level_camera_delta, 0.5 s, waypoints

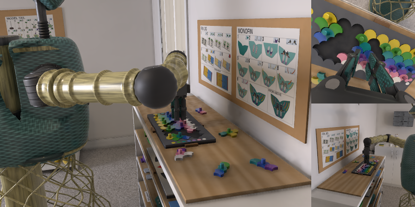R 77 401 1305, 0 100 0, -25 0 97, 26. Base. Camera 479, -1 26 97, 100 5 0

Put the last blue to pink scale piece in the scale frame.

R566487614500561500504 B500500500
